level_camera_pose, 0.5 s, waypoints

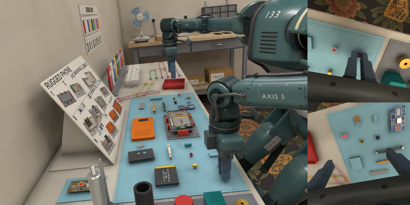R 59 275 1106, 0 100 0, 3 0 -100, 110. L 138 386 502, 0 100 0, 4 0 -100, 9. Base. Camera 408, -3 35 94, 100 9 0
R515569526500600500503500400110 L535597375500600500504500400009 B500500500

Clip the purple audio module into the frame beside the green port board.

L530587386500600500504500400008
